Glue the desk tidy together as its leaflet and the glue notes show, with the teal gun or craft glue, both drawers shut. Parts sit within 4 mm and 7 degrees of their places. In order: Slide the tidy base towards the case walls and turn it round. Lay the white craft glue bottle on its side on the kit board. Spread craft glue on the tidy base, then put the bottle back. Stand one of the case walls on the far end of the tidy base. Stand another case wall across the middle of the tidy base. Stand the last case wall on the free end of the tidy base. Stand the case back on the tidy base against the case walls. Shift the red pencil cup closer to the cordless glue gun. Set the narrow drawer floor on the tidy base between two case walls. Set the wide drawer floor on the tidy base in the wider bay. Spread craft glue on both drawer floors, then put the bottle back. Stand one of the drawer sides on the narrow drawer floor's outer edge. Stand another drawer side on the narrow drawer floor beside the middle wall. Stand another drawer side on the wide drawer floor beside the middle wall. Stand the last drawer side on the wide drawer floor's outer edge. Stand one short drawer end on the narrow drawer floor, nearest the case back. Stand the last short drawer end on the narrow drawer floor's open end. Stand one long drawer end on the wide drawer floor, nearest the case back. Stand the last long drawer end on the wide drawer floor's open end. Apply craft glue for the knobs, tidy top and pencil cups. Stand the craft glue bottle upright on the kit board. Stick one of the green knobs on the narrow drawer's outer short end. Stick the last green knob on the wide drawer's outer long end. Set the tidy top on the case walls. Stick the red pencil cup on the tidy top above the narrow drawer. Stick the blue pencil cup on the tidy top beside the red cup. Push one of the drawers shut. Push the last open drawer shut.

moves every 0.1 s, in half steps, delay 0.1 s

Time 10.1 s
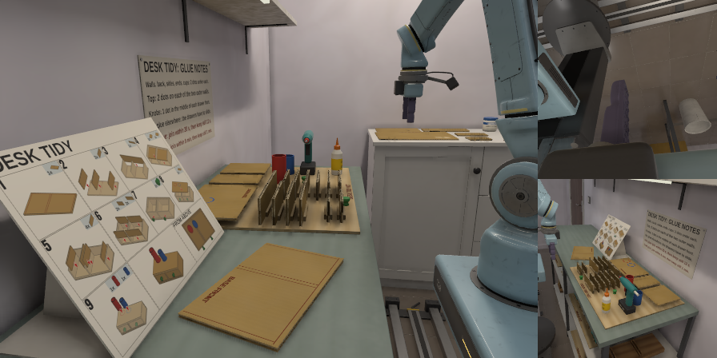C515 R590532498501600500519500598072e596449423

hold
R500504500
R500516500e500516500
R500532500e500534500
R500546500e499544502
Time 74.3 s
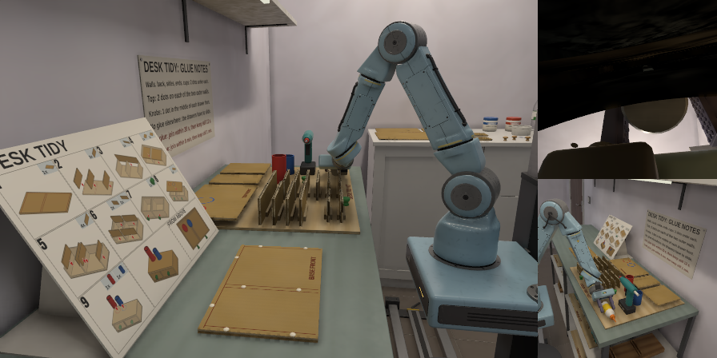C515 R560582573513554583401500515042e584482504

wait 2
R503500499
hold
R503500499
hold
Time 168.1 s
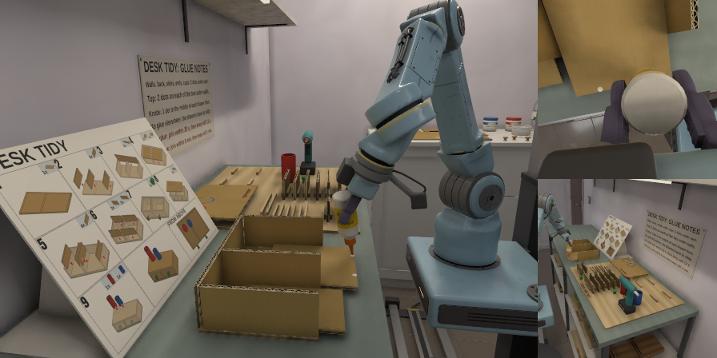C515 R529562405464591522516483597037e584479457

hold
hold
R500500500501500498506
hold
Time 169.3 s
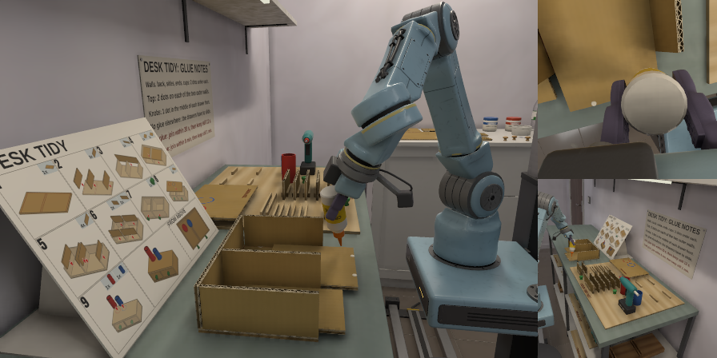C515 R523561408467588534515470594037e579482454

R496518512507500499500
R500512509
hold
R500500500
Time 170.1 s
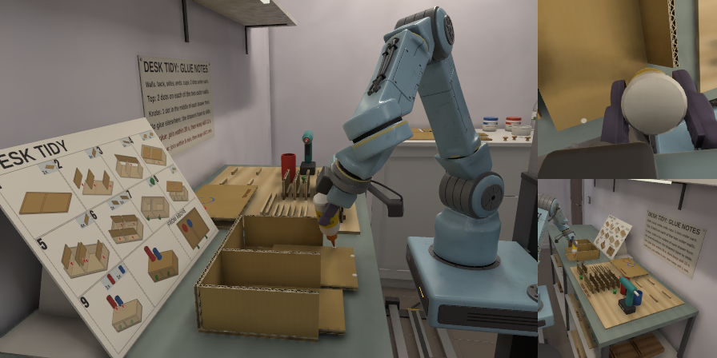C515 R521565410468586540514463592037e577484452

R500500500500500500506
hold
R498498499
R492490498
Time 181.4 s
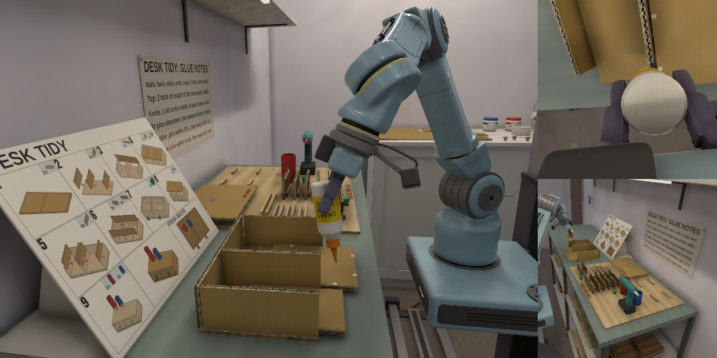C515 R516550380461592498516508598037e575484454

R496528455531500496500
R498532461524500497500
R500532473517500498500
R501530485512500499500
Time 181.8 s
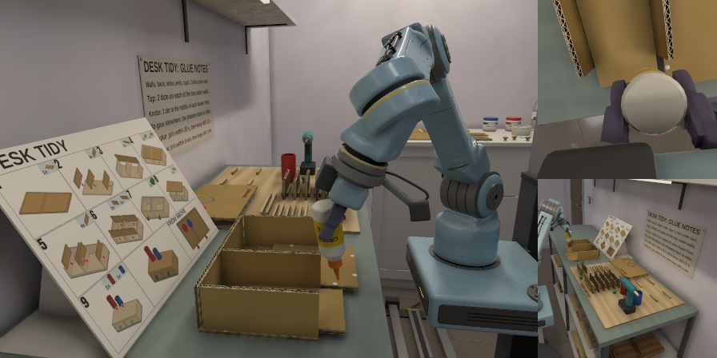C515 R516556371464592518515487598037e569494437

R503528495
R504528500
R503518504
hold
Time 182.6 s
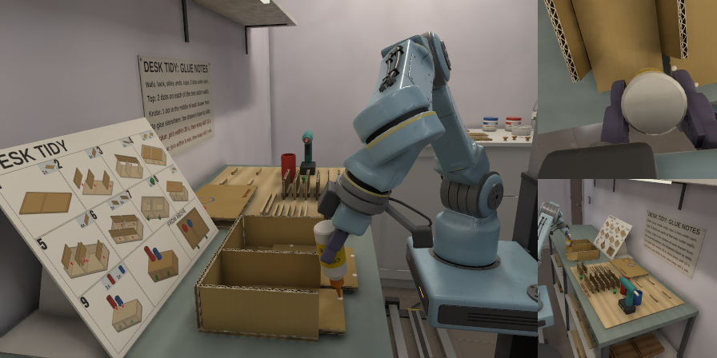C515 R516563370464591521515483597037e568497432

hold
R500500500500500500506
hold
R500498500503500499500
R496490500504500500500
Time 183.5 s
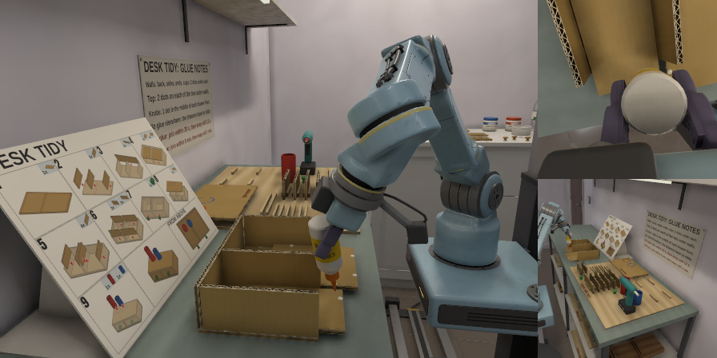C515 R514561370465590527515477596037e567499429

R474510507519500498500
R485516508514500498500
R493518510
R499512506e491504504
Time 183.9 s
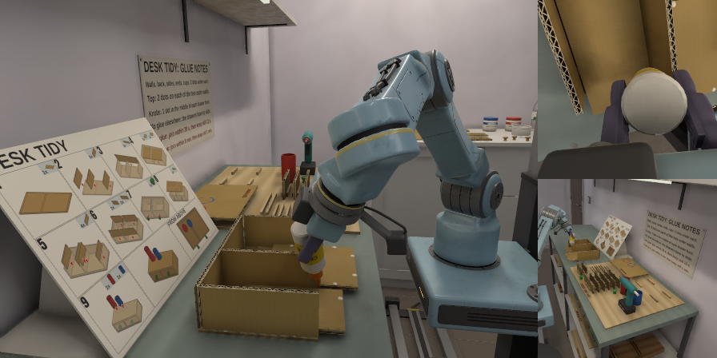C515 R509563372467586539514464592037e565506423

hold
R500502500
hold
R500500500500500500490
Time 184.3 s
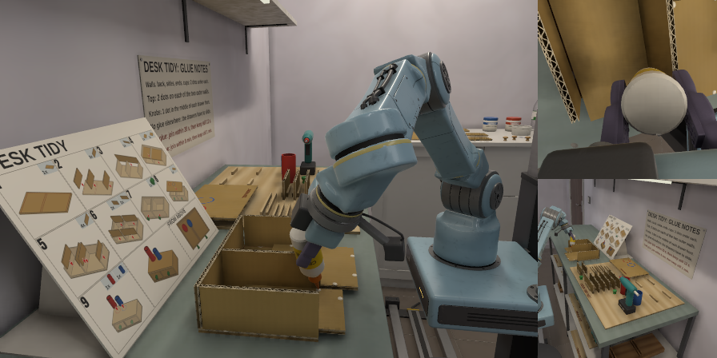C515 R508565372467586540514463592037e564506423

hold
hold
hold
R500498500502500501506
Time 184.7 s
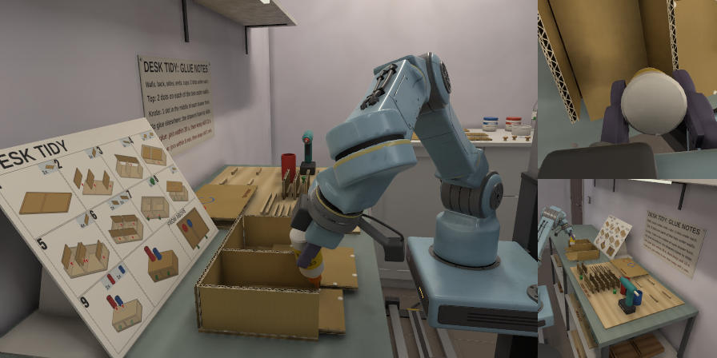C515 R508565372467586540514463592037e564506423

hold
R496496498
R487488498
R472484497
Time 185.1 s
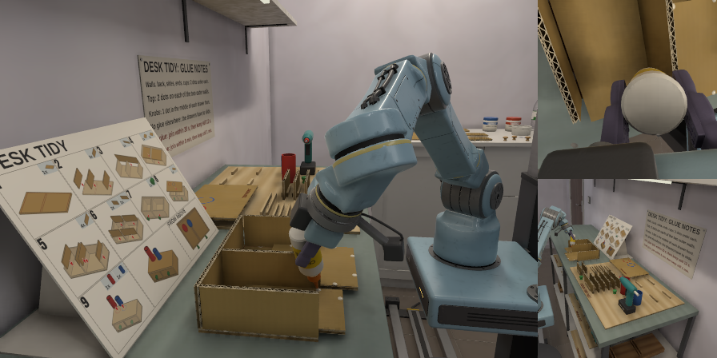C515 R508564372467585540514462592037e564506423

R454490501
R438498506
R432500510
R437500508
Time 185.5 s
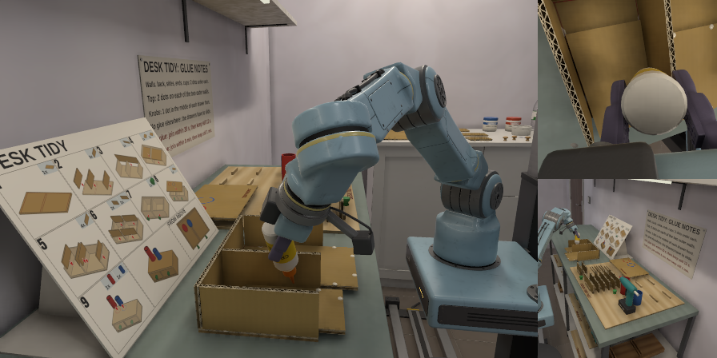C515 R497563373467585540514462591037e561511420

R451502508500500500500
R469506509
R487514507
R497514505
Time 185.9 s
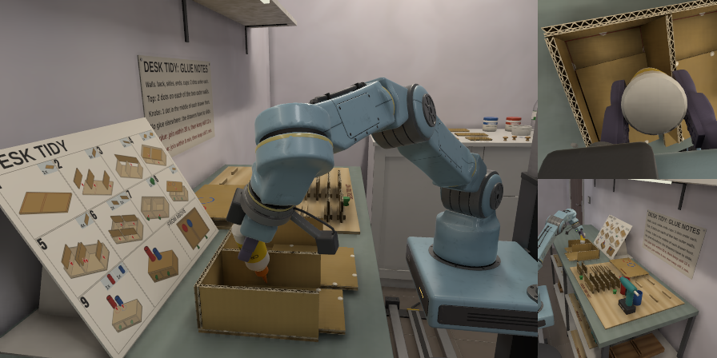C515 R487564375467585540514462591037e557519418

hold
hold
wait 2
R503500499500500500490
hold
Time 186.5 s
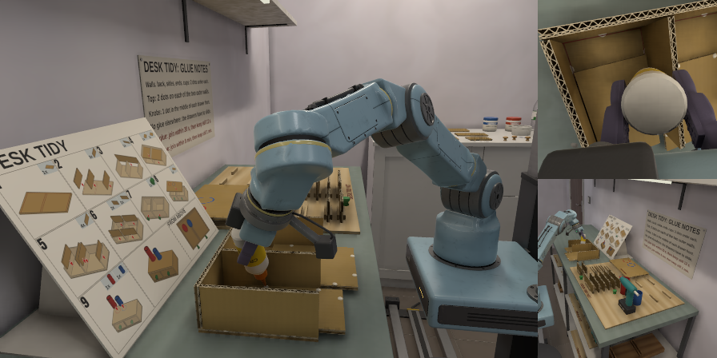C515 R487565376467585540514462592037e556518419

R500500500
hold
R500500500500500500506
hold
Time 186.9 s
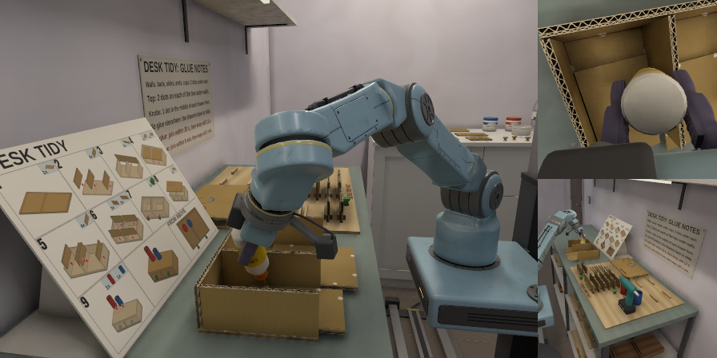C515 R488565376467585540514462592037e556518419

R500496500
R495488497498500499500
R489482495495500502500
R483484498487500503500
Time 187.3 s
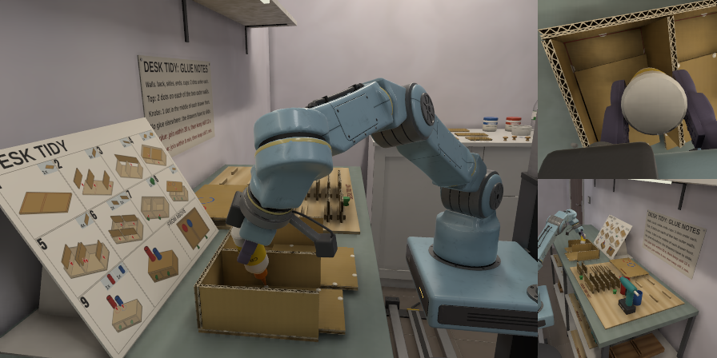C515 R487564375467586540514463592037e556519419

R480486503483500502500
R475486505479500502500
R475490505476500503500
R478494507479500502500
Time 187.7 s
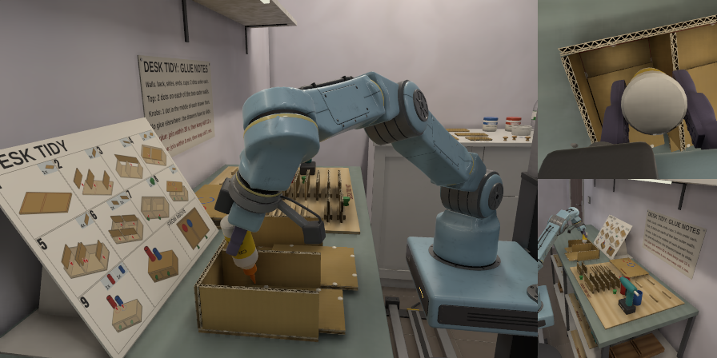C515 R483561375465589529515475596037e554517423

R484498505483500502500
R492508503490500502500
R499514502e492496520
R502510501e494498512
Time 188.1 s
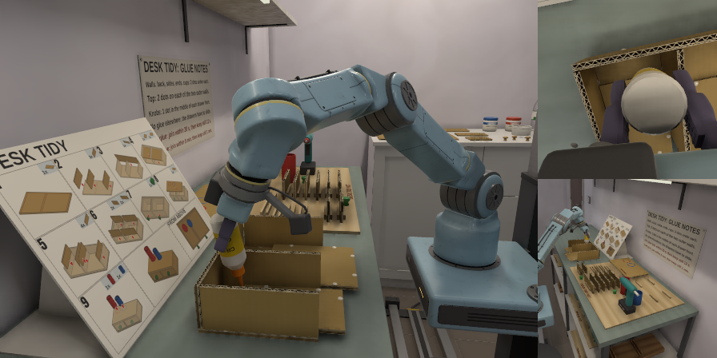C515 R479561377464592518516487598037e552514429

R501504503500500500500e497498505
hold
hold
R500498500500500500490
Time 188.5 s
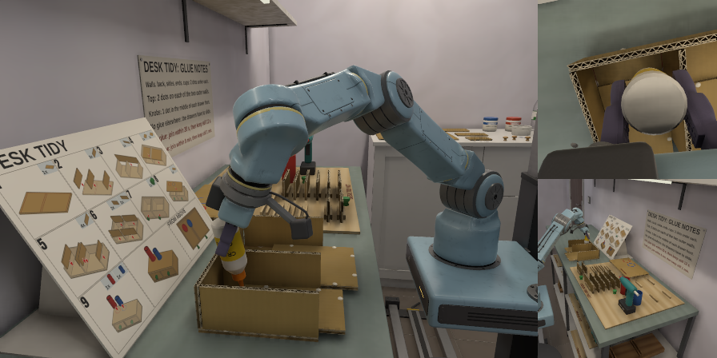C515 R479563377464592517515488598037e551514431

hold
hold
R500500500
R500500500500500500506
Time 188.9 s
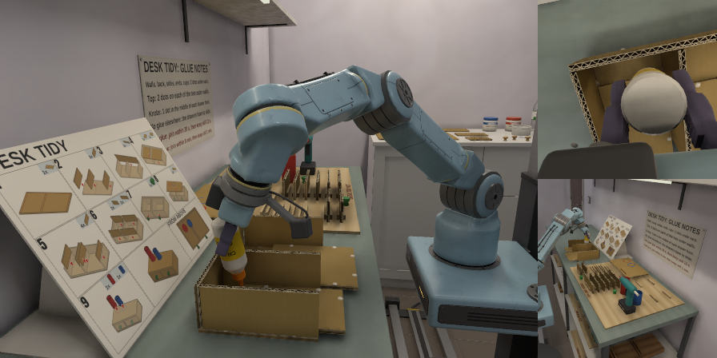C515 R479563377464592517515488598037e551514431

hold
R500498500
R497490496497500501500
R496482494495500502500
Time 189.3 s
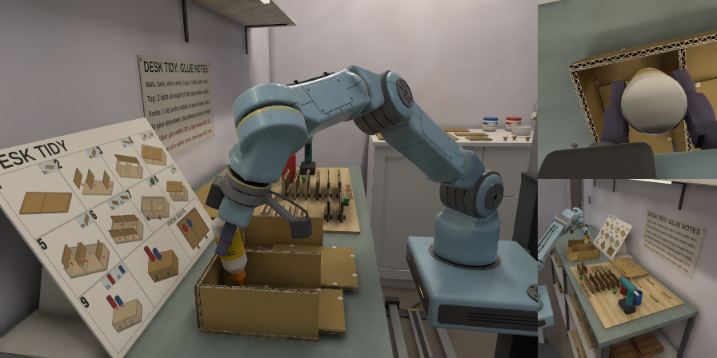C515 R479562377464592517516488598037e551514431

R497484489490500502500
R497490485486500502500
R497494480479500502500
R498494479476500503500
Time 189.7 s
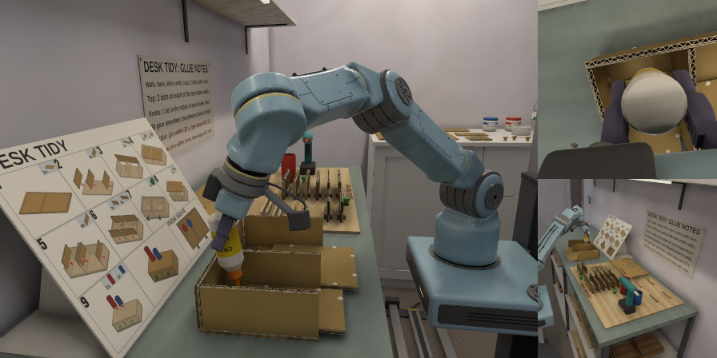C515 R478560374462592509516497599037e551513432

R498496481480500503500
R498502486486500502500
R503510490490500502500
R503516495
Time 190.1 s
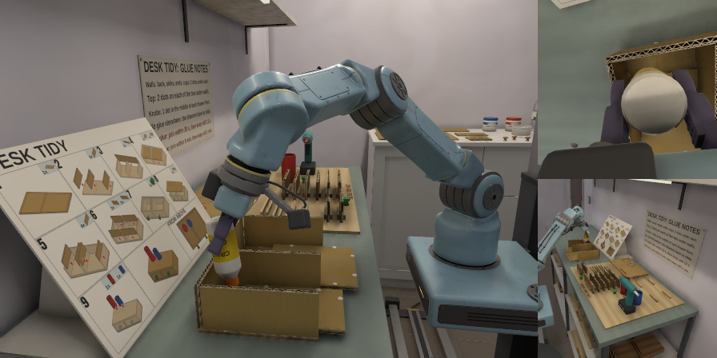C515 R478559370460592496516511598037e550511436

hold
R500504500
hold
R500500500500500500490
hold
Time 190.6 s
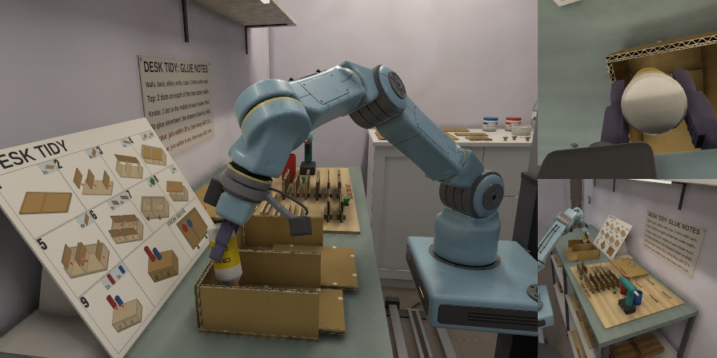C515 R478561370460592495516512598037e550511437

hold
hold
R500500500500500500506
hold
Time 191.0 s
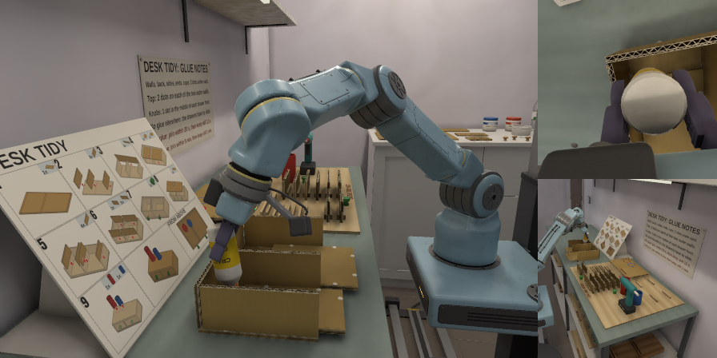C515 R478561370460592495516512598037e550511437

R502494501498500499500
R504486502497500501500
R507482504493500501500
R513488502486500502500
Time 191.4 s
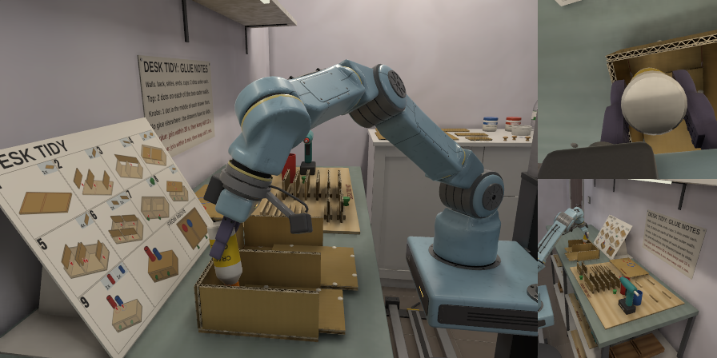C515 R479560370460591494516514598037e550510437

R520496501480500503500
R529500501476500503500
R529500501479498502500
R522502500481498502500
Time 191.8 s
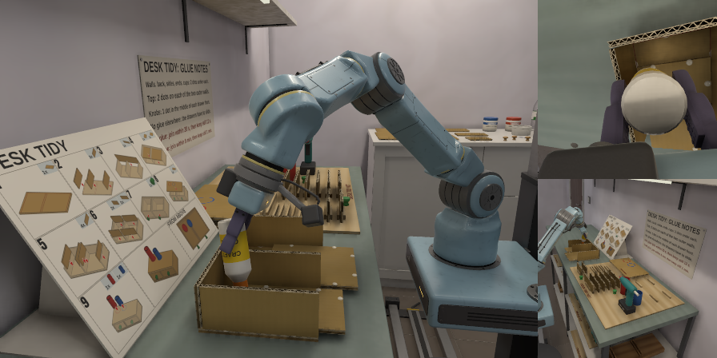C515 R483559370458589481516528595037e551504446

R517508498486500502500
R510514494493500501500
R505514494
R502508496
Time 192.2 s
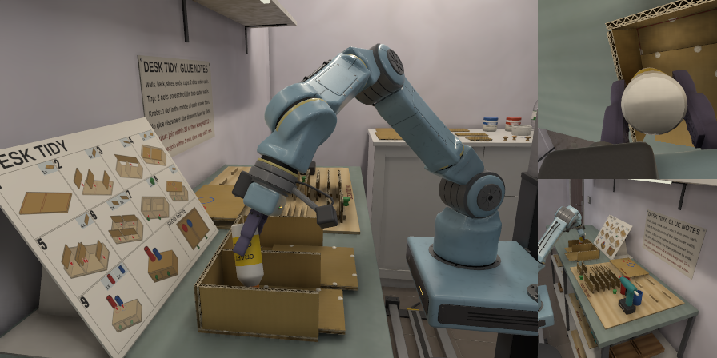C515 R487560369457586472515538591037e553501451

hold
R500500500500500500490
hold
hold
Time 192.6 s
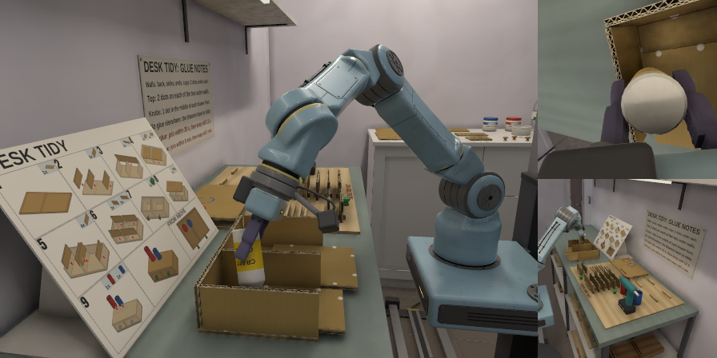C515 R487561369457586472515538591037e552501451

hold
R500500500500500500506
hold
R500498500
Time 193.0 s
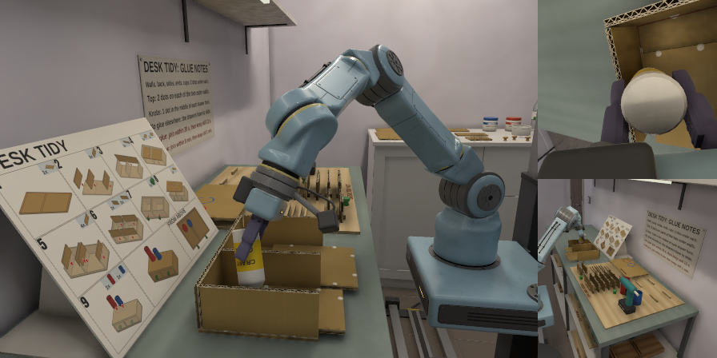C515 R487561369457586472515538591037e552501451

R504490505
R511484505e505492512
R529486501
R547494495
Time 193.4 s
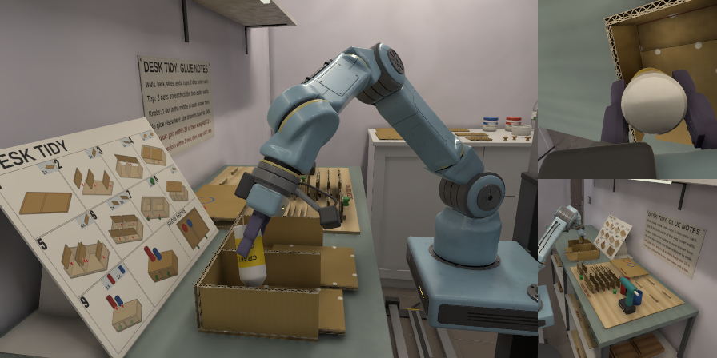C515 R488560370457586472515538591037e553500452

R563496492
R567500492
R563502492
R551502493
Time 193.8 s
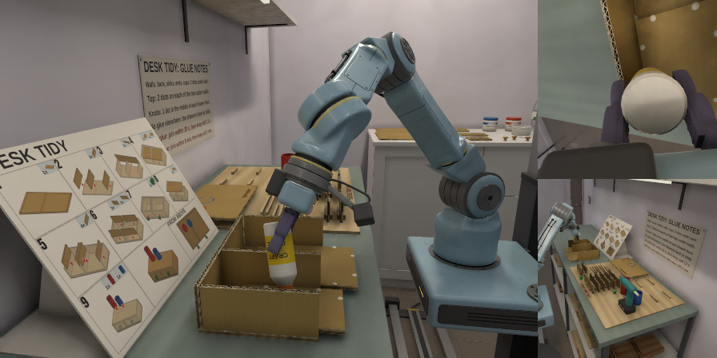C515 R500559368457586472515538591037e560494453

R529510492
R514516491
R504512493
hold
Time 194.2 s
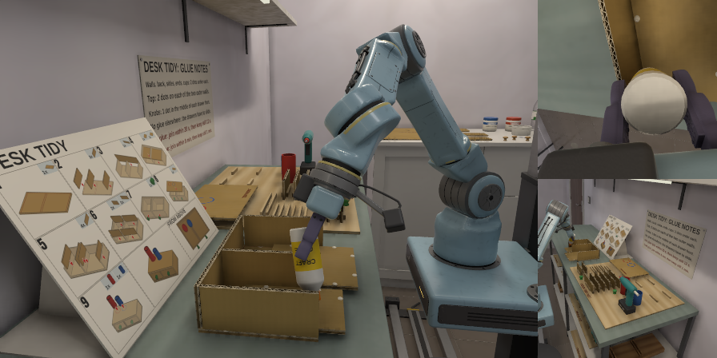C515 R508561366457586472515538591037e563492451

hold
hold
R500498500500500500490
hold
hold
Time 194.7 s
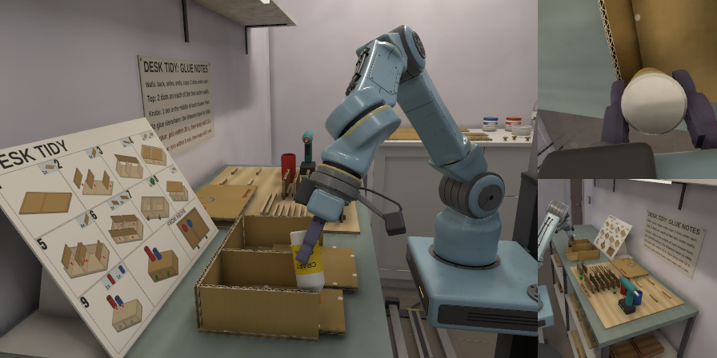C515 R508561366457586472515538591037e563492451

hold
R500500500500500500506
hold
R502498501
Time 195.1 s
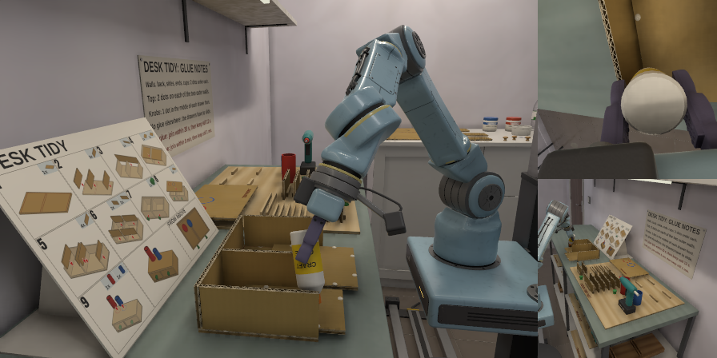C515 R508561366457586472515538591037e563492451

R504490505503500499500
R508482506507500499500
R518484505514500498500
R528492499519500498500e508500480
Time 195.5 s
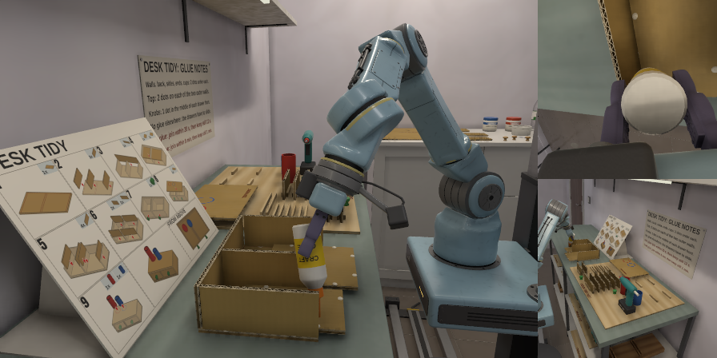C515 R509559367458587475515534593037e564491451

R530496495521500498500
R527502496520500497500
R521510495514500498500
R511518497
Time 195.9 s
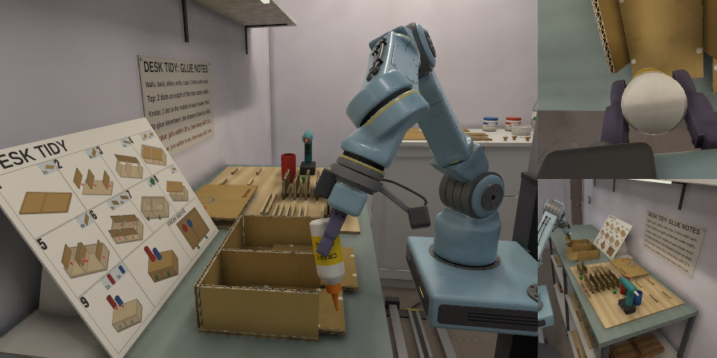C515 R515559366459591488515520597037e566492446

R504514497503500499500
hold
hold
hold
R500500500500500500490
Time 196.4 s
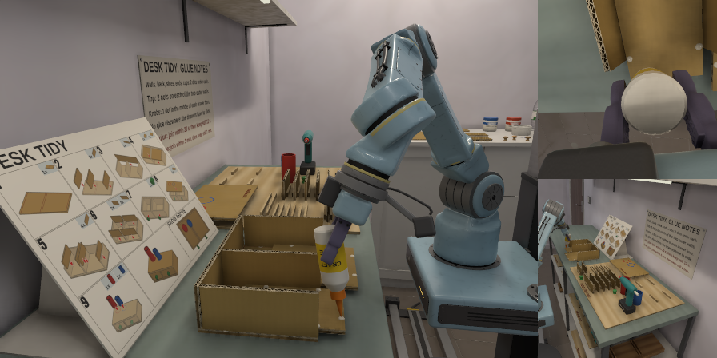C515 R516561365460591490515518597037e566492444

hold
hold
hold
R500498500500500500506
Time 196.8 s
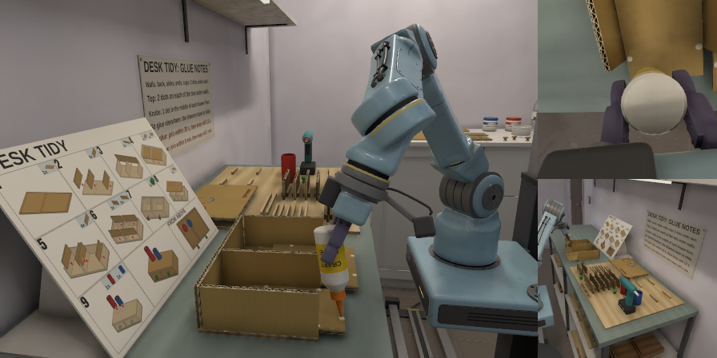C515 R516561365460591490515518597037e566492444

hold
hold
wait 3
R499484506
R500470513501500498500
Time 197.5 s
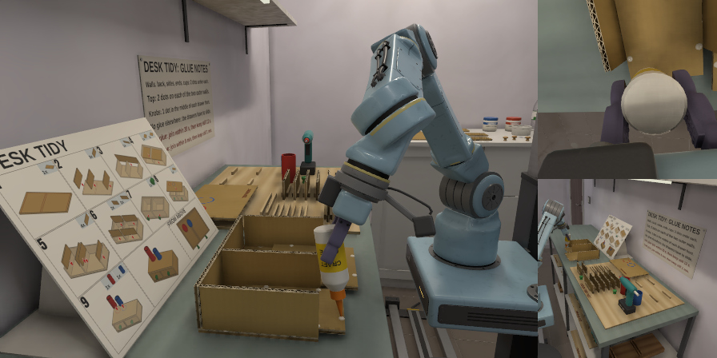C515 R516561365460591490515518597037e566492444

R504468531505494496500
R510474550508490493500
R517482576511486488500
R521488594514482485500e519472568
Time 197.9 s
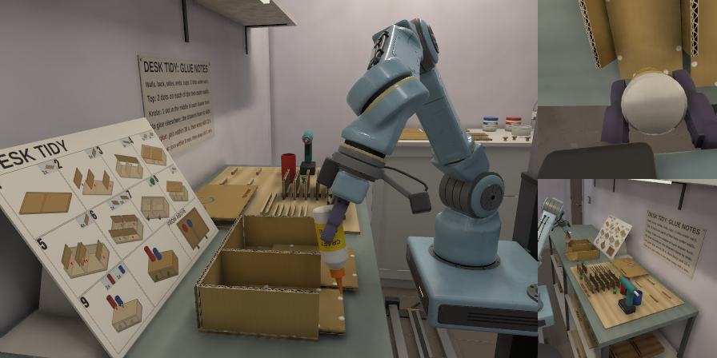C515 R517555372463592491512514598037e569489449

R522492601515480483500
R524496602516480481500
R525498605516480481500
R524500607516478481500
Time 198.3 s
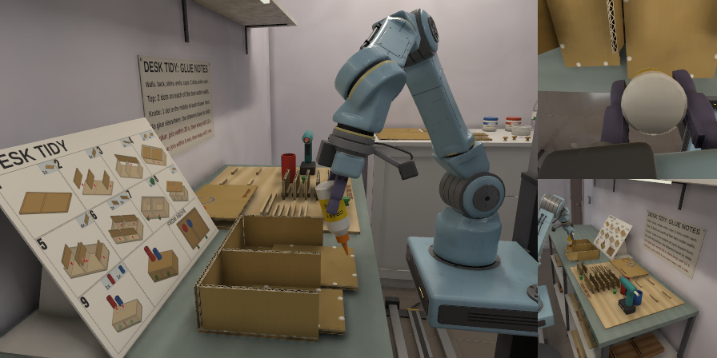C515 R522553393475597497499503600037e574482464

R524502607516478481500e534480551
R522502606516480481500e533482546
R522504606518480482500e539484538
R524504607518480482500e543484531
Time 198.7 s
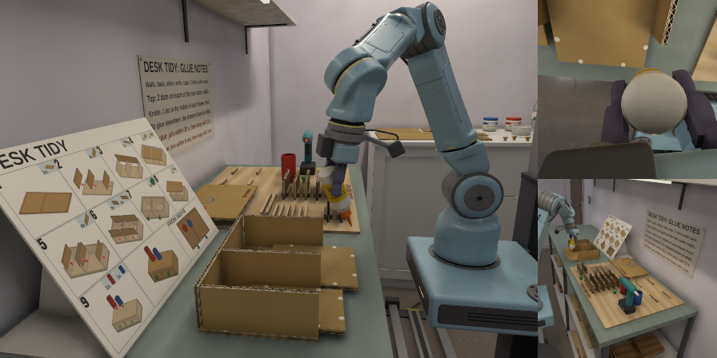C515 R527553419490599506481492598037e585477477

R524504607516480481500e544486525
R524504607516480481500e544486520
R524504607517478484500
R523504608518478482500
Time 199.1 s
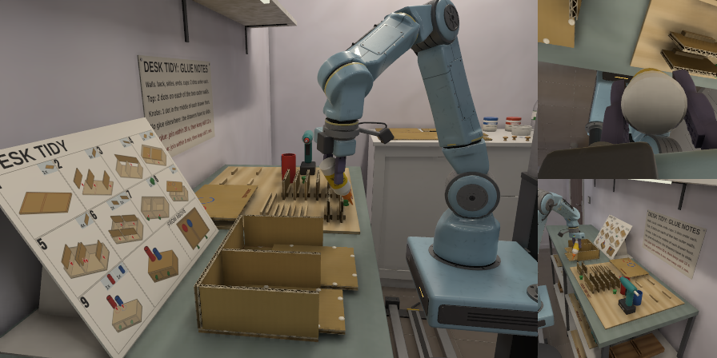C515 R532554440499599515466485593037e592474480

R522506606516480481500
R521508608516480481500
R523506608517478484500
R522506606517478484500
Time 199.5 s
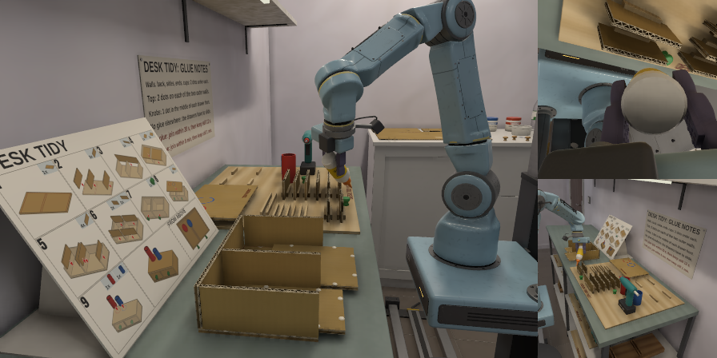C515 R537555463509596527450481584037e601472481

R521508608518480482500
R520508609516480481500
R520508605515480483500
R520508605517480484500
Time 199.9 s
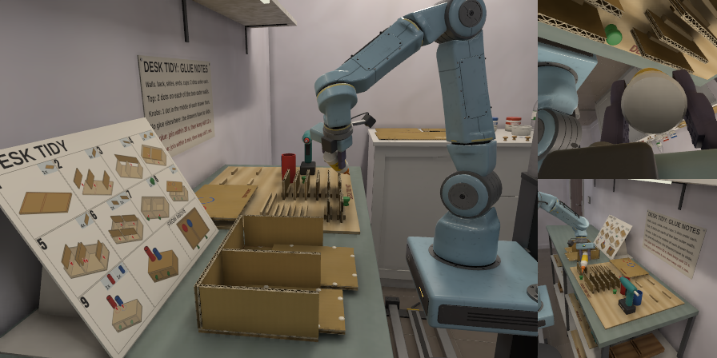C515 R542557486515590540434479572037e605471481

R521510608517478484500
R519510607517478484500e500502522
R519512607517478484500
R519514607515480483500
